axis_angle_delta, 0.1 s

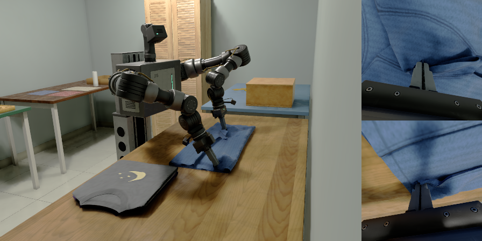R 580 -262 26, 51 10 -85, -19 98 0, 1. L 399 198 29, 23 5 -97, 19 -98 -1, 3. Base. Camera 1123 -1311 527, -54 80 -26, 83 55 -4

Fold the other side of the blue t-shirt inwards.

right position: 0.0 -0.1 0.0; gripper: 0.0
left position: -0.2 0.0 0.2; rotation: -0.36 0.93 0.01 0.4; gripper: 0.0
